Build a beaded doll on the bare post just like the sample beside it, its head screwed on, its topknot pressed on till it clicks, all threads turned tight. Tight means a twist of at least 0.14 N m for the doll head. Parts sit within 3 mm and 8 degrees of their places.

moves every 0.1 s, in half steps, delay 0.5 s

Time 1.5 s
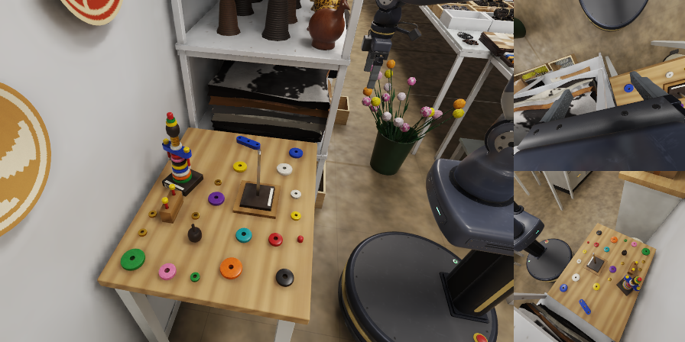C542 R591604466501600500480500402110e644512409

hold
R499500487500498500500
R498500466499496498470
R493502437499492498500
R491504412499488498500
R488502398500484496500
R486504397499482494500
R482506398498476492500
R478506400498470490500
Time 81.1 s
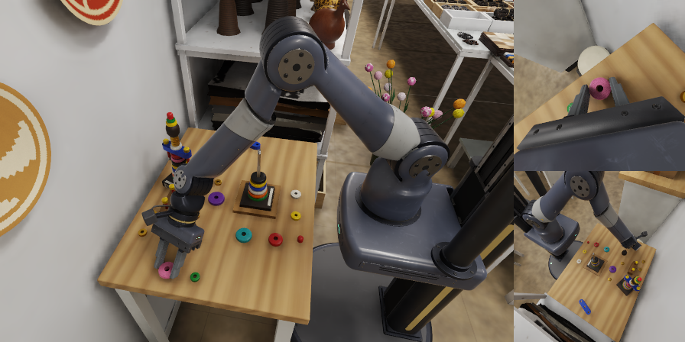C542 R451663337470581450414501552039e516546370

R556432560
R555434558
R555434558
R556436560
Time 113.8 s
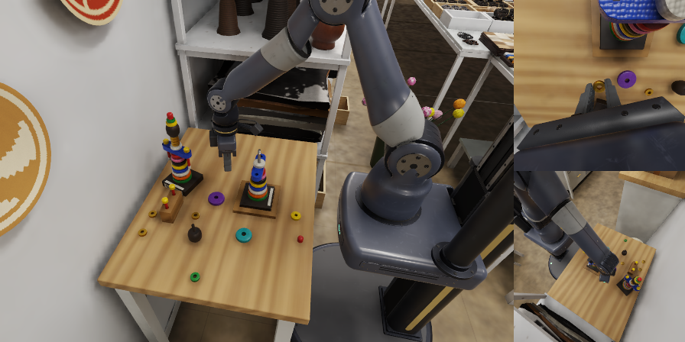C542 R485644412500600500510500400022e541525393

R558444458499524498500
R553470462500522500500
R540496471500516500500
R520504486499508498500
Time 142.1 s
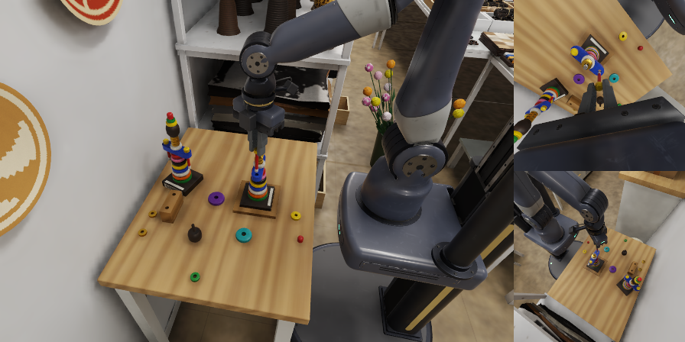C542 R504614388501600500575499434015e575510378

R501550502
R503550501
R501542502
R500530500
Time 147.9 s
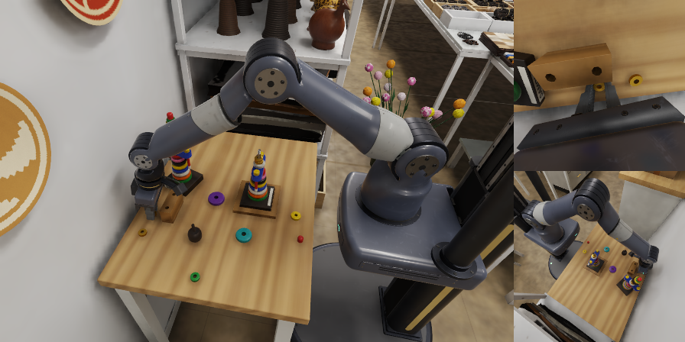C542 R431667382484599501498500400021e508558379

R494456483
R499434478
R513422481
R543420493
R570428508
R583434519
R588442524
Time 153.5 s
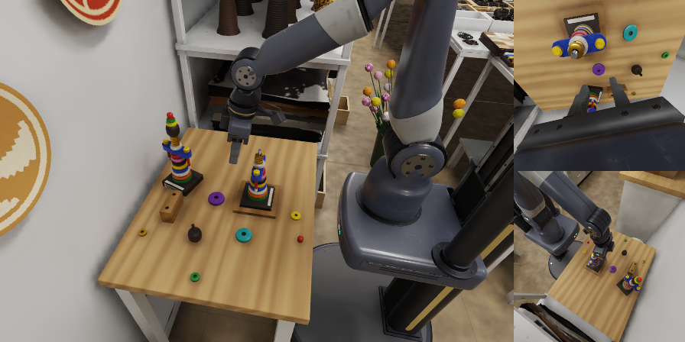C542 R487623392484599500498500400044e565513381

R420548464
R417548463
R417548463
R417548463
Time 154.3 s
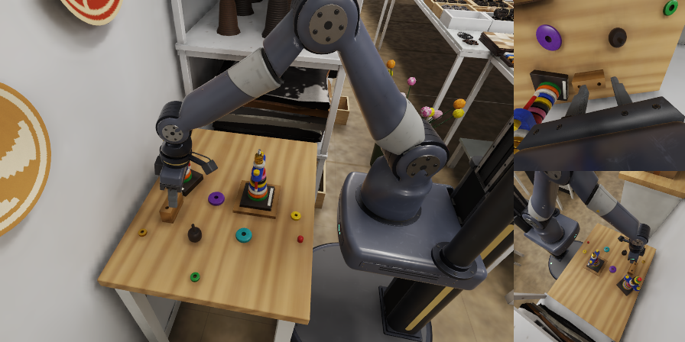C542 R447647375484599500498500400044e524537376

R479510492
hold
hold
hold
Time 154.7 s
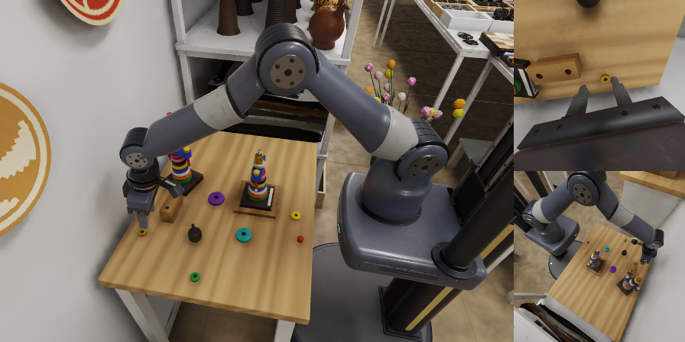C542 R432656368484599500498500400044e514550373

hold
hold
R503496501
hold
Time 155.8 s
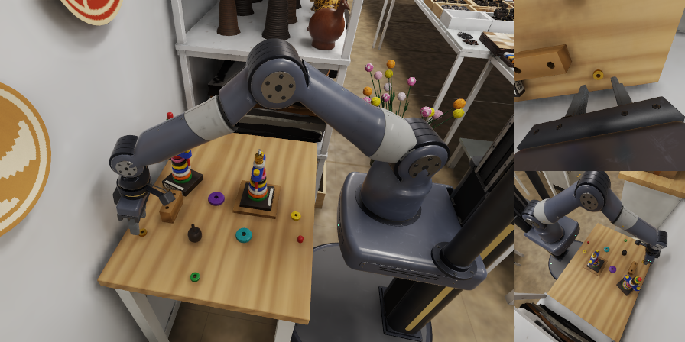C542 R428658366484599500498500400044e510556371

R501520502
R503510501
hold
hold
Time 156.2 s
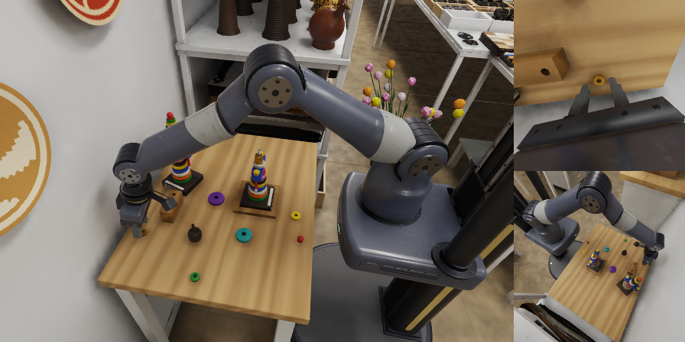C542 R428664366483599501498500400038e508559371

R501498502500500500474
hold
hold
hold
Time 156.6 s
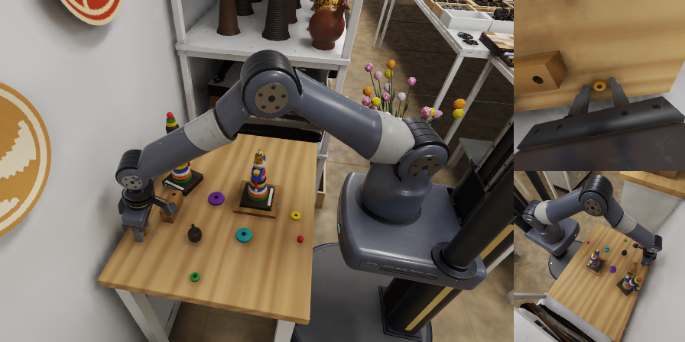C542 R428667367483599501498500400038e507560371

hold
hold
hold
hold
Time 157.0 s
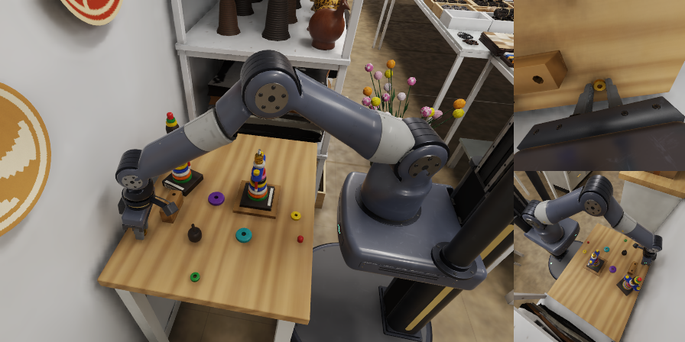C542 R428667367483599501498500400022e507560371

R506478499500498500500
R515454500500494500500
R537436499500486500500
R560428497500478500500
R575428496500472500500
R584432497499468498500
R586436496499468498500
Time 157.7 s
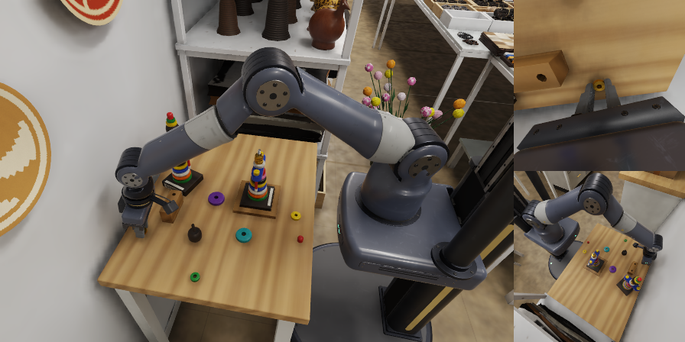C542 R429663366483599500500500400021e509557371

R586436496499468498500
R589436497502466499500
R589436497500468500500
R589436497499468498500
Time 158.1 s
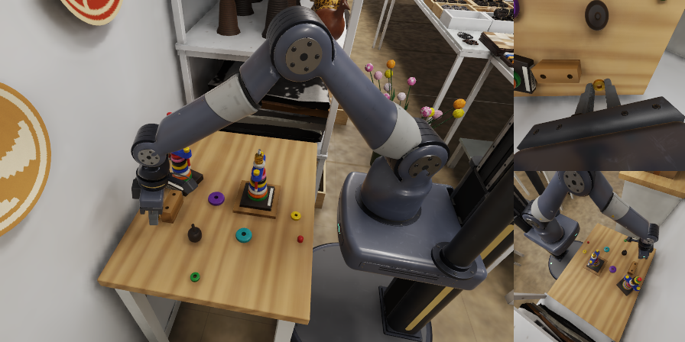C542 R445647365483598497520500402021e522539372

R587438502499466498500
R584444510499464498500
R583450524502464499500
R578460537502464499500
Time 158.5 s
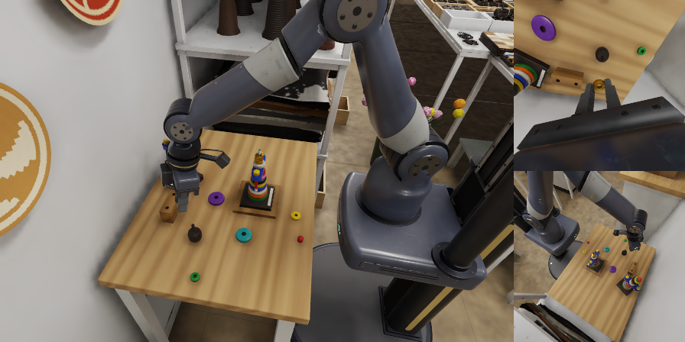C542 R464634364484598493543500410021e540524373

R574468552499464498500
R567478569499464498500
R559488581500464500500
R553496588502466499500
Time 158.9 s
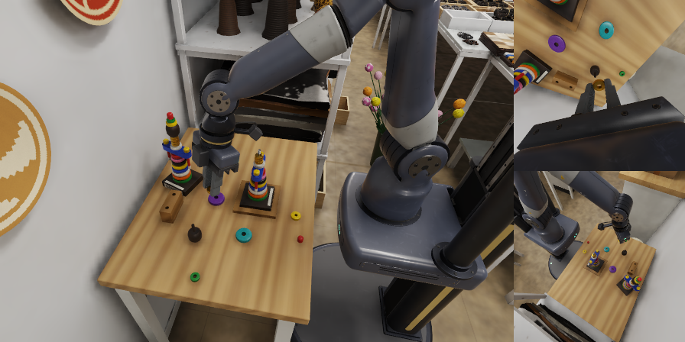C542 R480622366487599489563500422021e554516375

R547498588502468499500
R538500573502474499500
R526502552502482499500
R512500527
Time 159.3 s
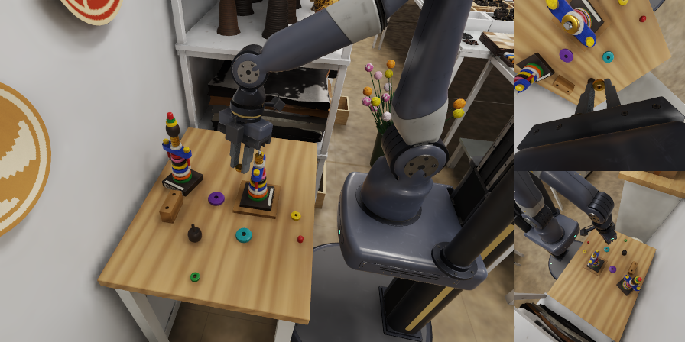C542 R495616378490598486582500443021e570511378

R504500509500498500500
hold
hold
hold
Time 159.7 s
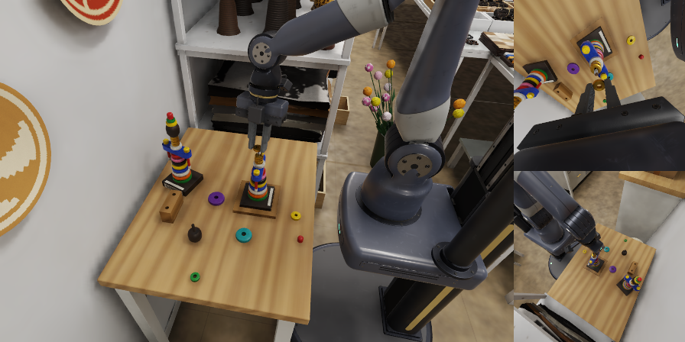C542 R505616394493598484592500462021e575511381

hold
R498500501
hold
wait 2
R500508500
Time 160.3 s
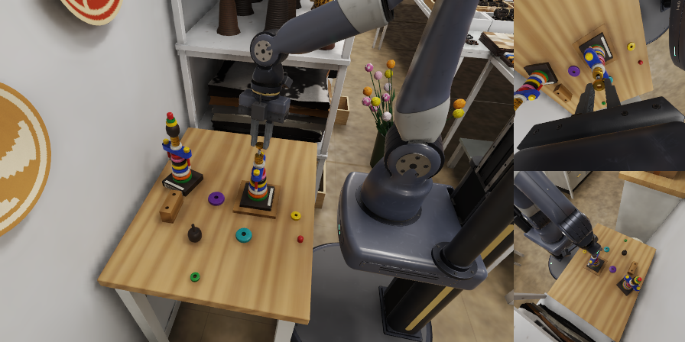C542 R506616397494598484593500464021e575511382

R500518500
R500524500
R502524499
R503520501
R501516502500500500514
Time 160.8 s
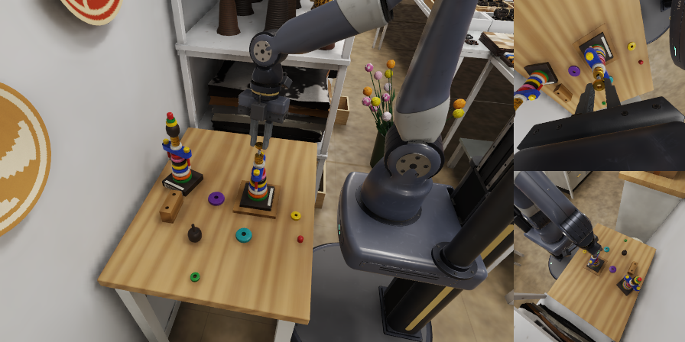C542 R505617397494598484593500464021e574511382

hold
R500502500
hold
hold
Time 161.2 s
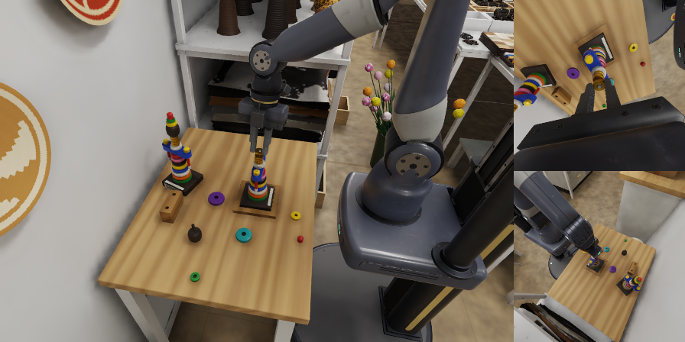C542 R505622396494598484593500464021e572511383

hold
R503482501
R501468497500498500500
R496472486502494499500
R489488472502488499522
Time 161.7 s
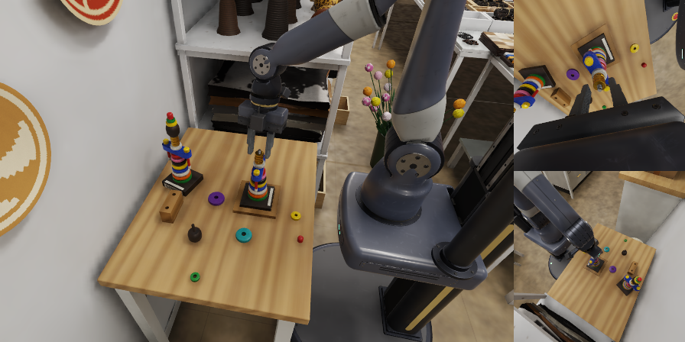C542 R505623396494598484593500464035e570512383

R483510453504478498500
R475528436505472498500
R469538433506468499500
R463544438506466499500
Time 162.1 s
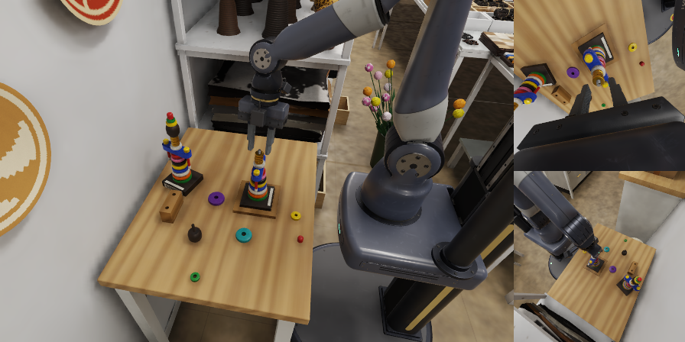C542 R505619396494599484594500465035e572511383

R456546443506466499500
R449546451505468502500
R443548458505468502500
R440548464505466502500
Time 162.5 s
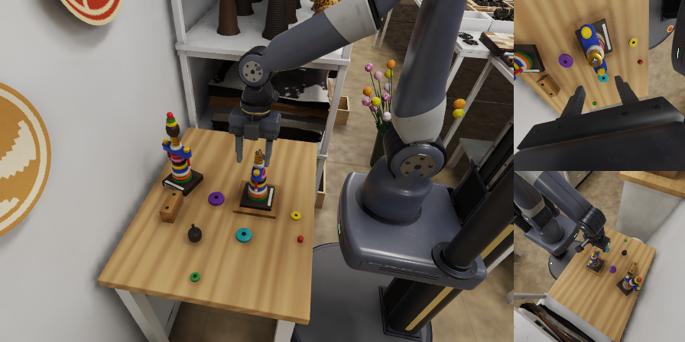C542 R501623385499599487598499482057e568512381

R433550469505466502500
R431550474505468502500
R429550475506468504500
R433546478506468504500
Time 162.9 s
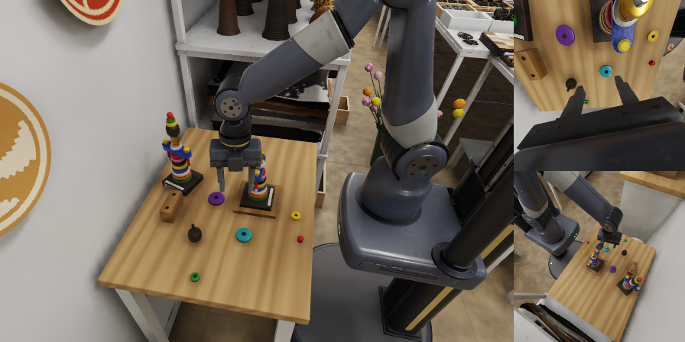C542 R489634372502600493599499511057e550518376

R448536482503476503500
R462526489503484503500
R482512495502492504500
hold
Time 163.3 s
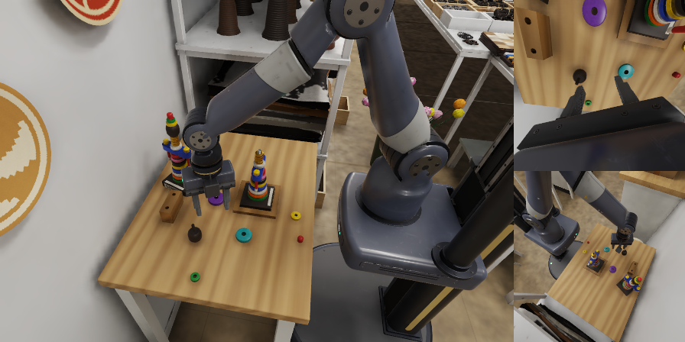C542 R475644366502600497595499532057e537526373

R503498501
R501498502500500500500
hold
R503500501
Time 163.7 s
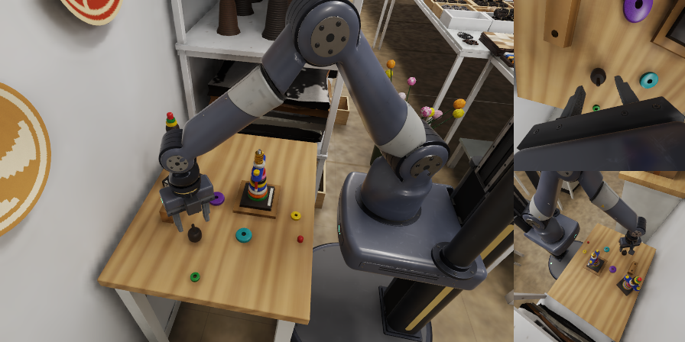C542 R464652362501600501588499548057e526535369

R503514501
R503528501500500500494
R503534501
R501532502
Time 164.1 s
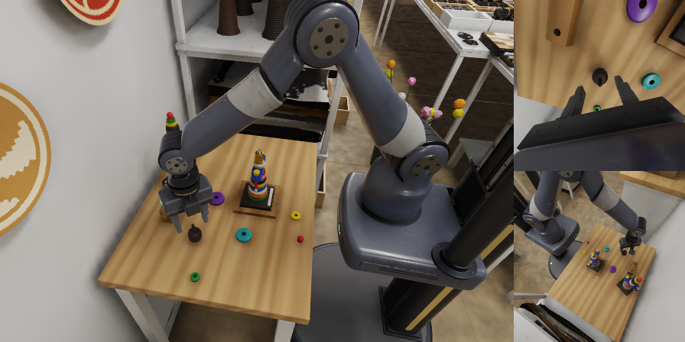C542 R464652362500600501588499548057e526536369

R503530501
R501526502
R503524501
R501522502
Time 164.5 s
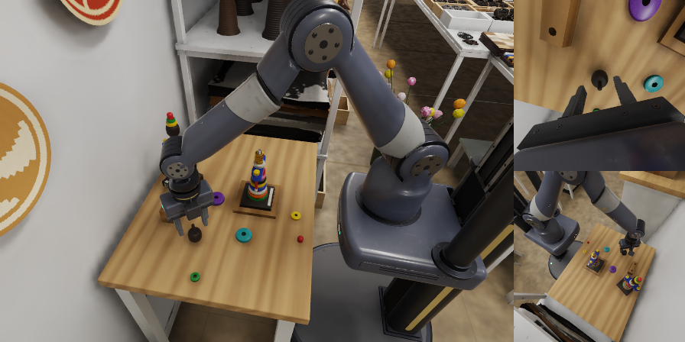C542 R464657362501600501588499548051e523538369

R503514501
hold
hold
R500496500498500501474
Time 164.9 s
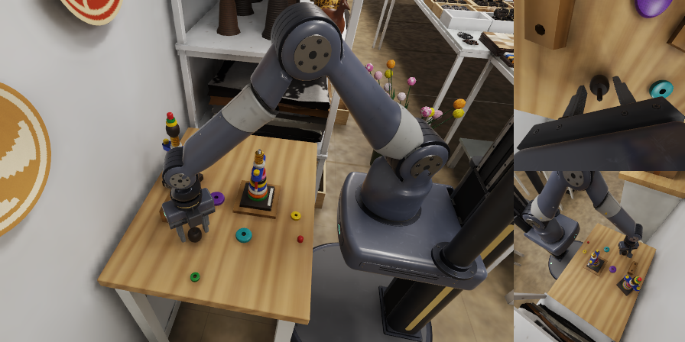C542 R464664362501600501588499548051e520542368

hold
R501498502500500500500
hold
hold
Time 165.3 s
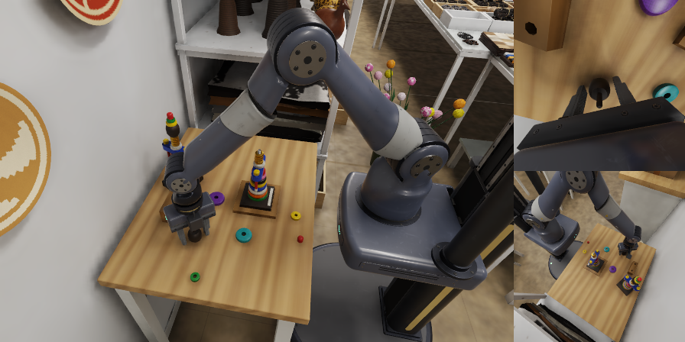C542 R464666362501600501588499548051e519543368

hold
hold
hold
hold
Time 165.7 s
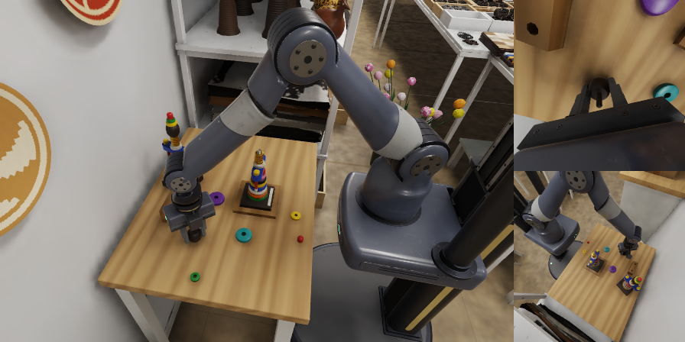C542 R464666362501600500588499548035e519543369

hold
R504498500
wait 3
R503478503
R508454507500498500500
R522430519500494500500
R535414528500492500500
R543408536500490500500
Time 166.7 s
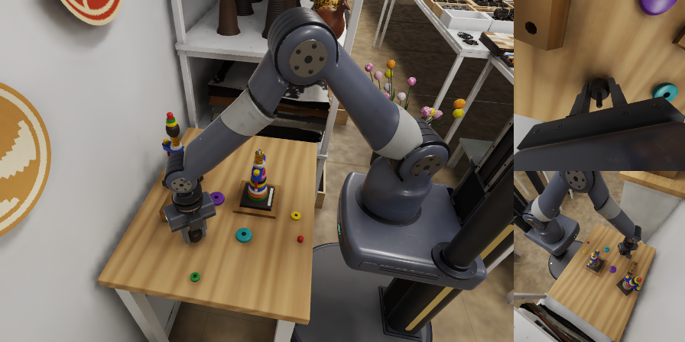C542 R465666362501600500588499548034e519543368

R547410540500490500500
R550412541500490500500
R550414543500488500500
R550416543501488497500
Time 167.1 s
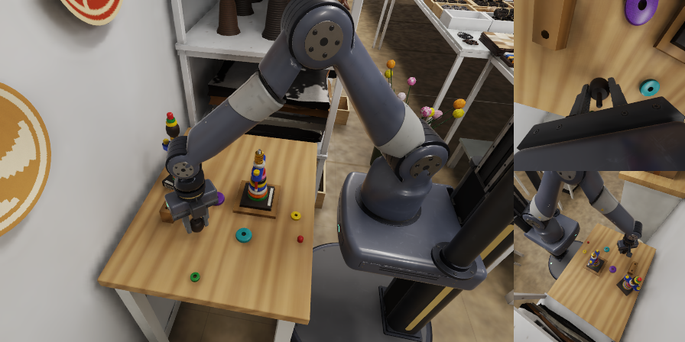C542 R469652366500600500586500551034e528533371

R554418546501488497500
R561428551500486500500
R568442557500484500500
R572462562500482500500
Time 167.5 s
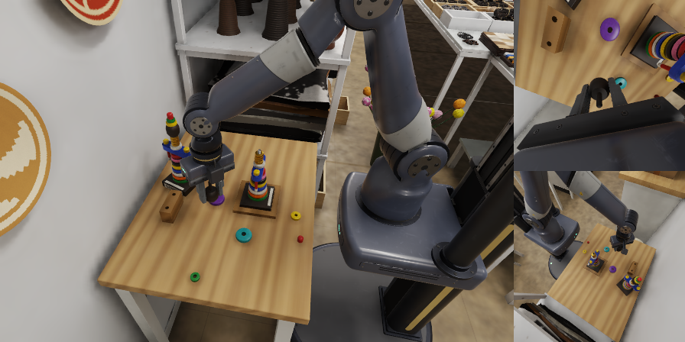C542 R479632374500600500581500559034e545521376

R573480563502482499500
R561496551502486499500
R543504537499490498500
R522506519499494498500
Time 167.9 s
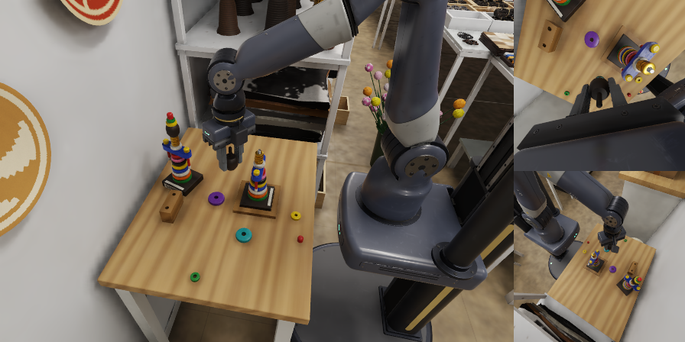C542 R492617385500600500574500567034e563513379

R507502506
hold
hold
hold
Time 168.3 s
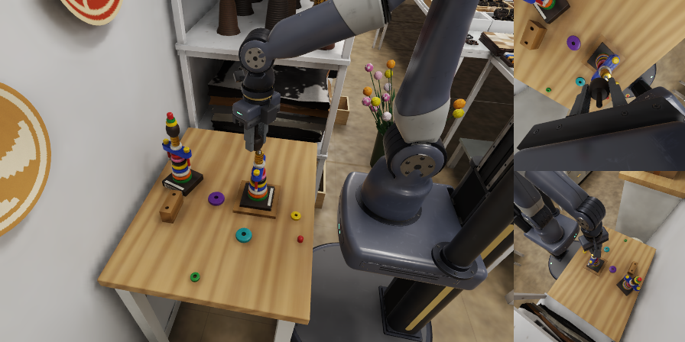C542 R505615396500600499567500575034e574511380

hold
R498500501
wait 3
R501502502
R501506502
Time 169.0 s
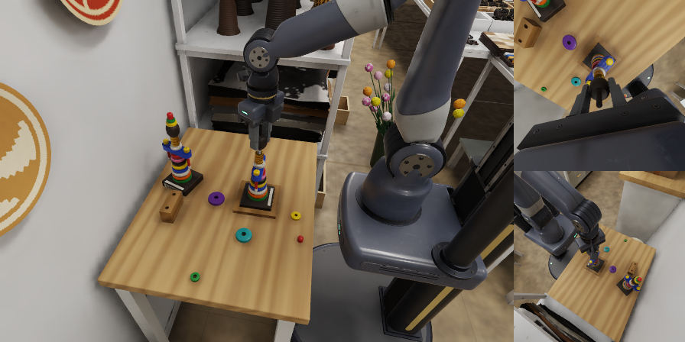C542 R506615397501600500566500575034e574511380

R502508499
R502508499
R501508502
R501508502
R500506500
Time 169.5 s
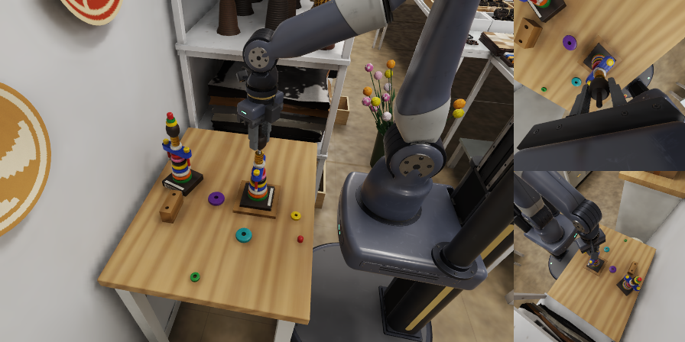C542 R506615397501600500566500575034e574511380

R500504500
R501502502
R501498502
hold
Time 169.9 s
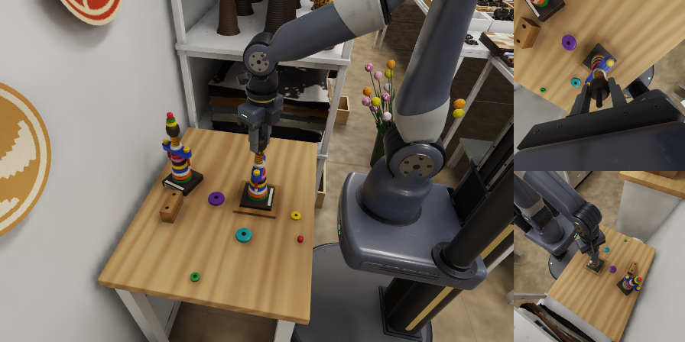C542 R506618397501600500566500575034e573511380

hold
hold
hold
hold
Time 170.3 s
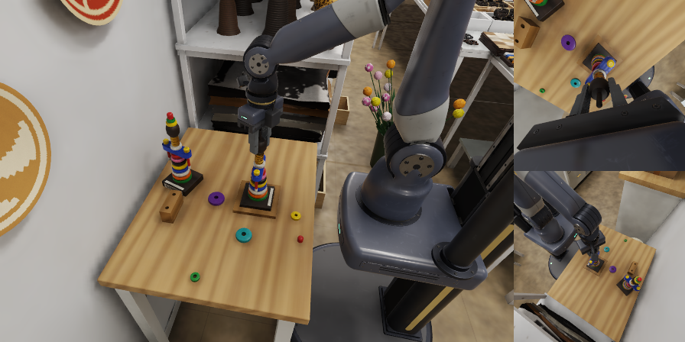C542 R506618397501600499566500575034e572511381

R500500500500544500500
R500500500500590500500
R501500502500606500500
R501500502500606500500
R501500502500606500500
R500500500500608500500
R500500500500608500500
R501500502498606501500
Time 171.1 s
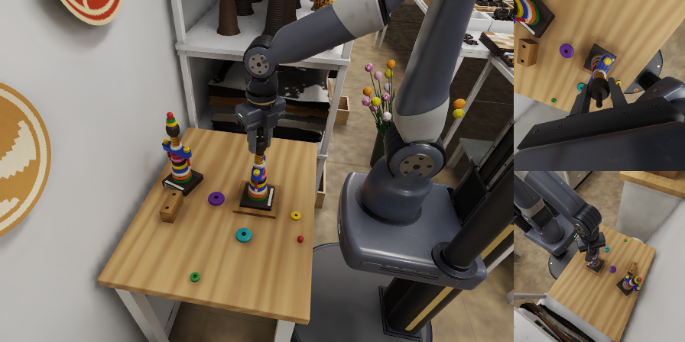C542 R506618397500600499592500540034e573511381

R501500502498608501500
R500500500498606501500
R500500500498606501500
R501500502498608501500
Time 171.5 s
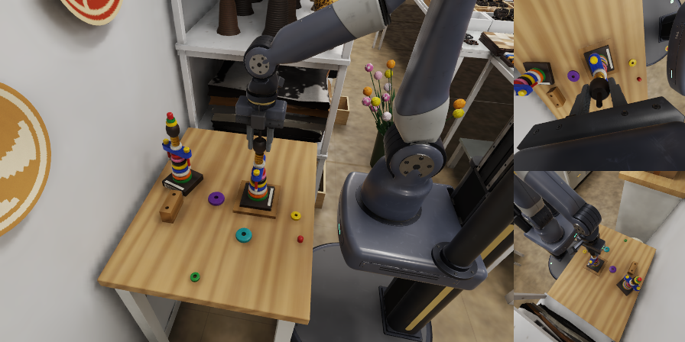C542 R506618397500600500596500471034e573511380

R501500502498608501500
R500500500498606501500
R500500500498606501500
R500500500498608501500
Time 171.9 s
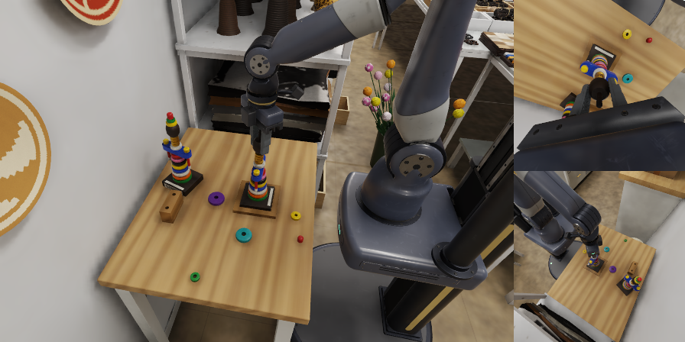C542 R506618397500600500536500407034e573511380

R500500500498608501500
R500500500498608501500
R501500502498608501500
R501500502499606503500
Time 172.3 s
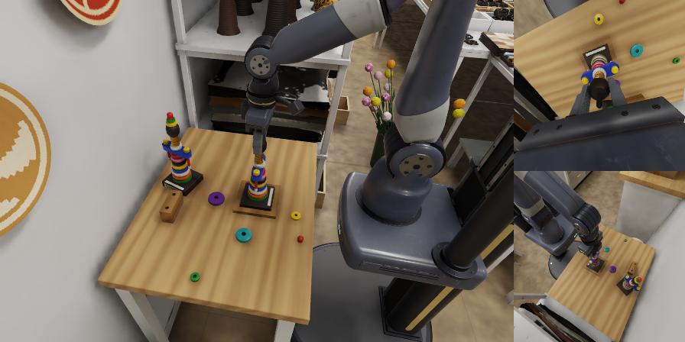C542 R506618397500600500466500406034e573511380

R500500500499606503500
R500500500499606503500
R501500502499606503500
R501500502499606503500
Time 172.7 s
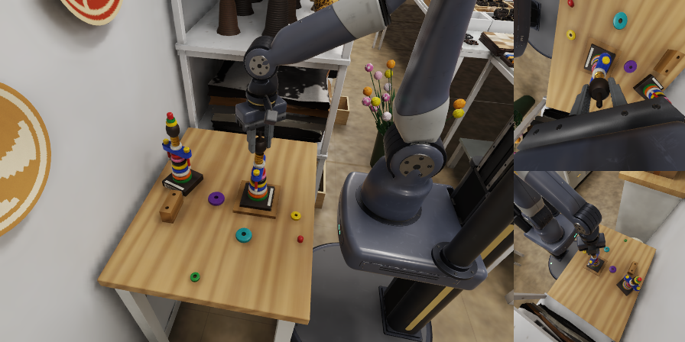C542 R506618397500600501408501461034e573511380

R501500502501608502500
R501500502500604500500
R501500502500586500500
R501500502500562500513
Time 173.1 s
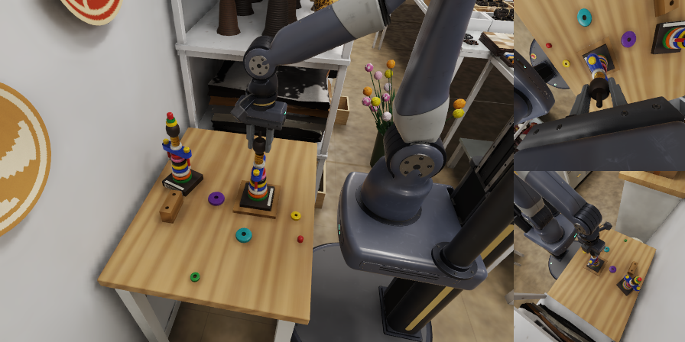C542 R506619397501600500413500549034e572511380

R500500500500534500500
hold
hold
R503498501501492502500
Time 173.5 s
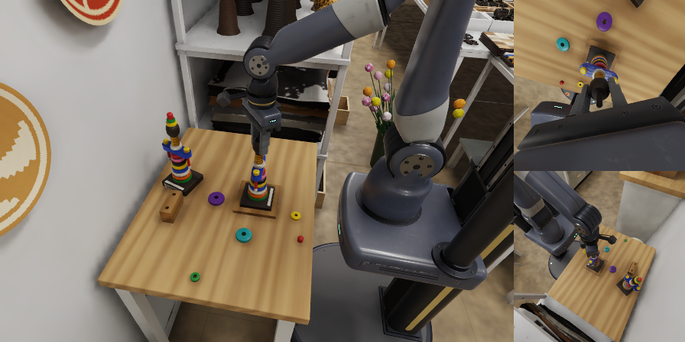C542 R506619397501600500472500596034e572511380

R503498501501452502500
R501500502500410500500
R500500500502394499500
R500500500502392499500
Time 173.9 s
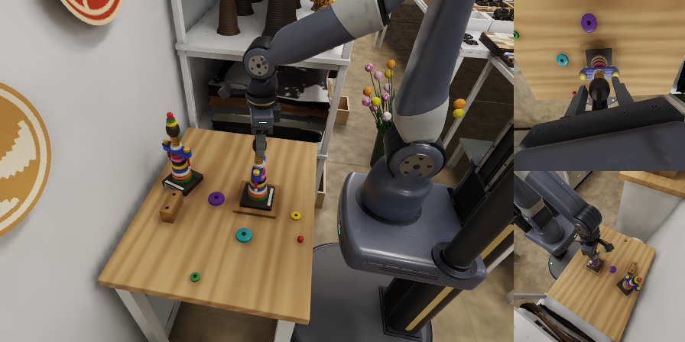C542 R506619397501600500494500600047e572511381

R502500499500392500500
R501500502500388500500
R501498502500390500500
R500500500500390500500
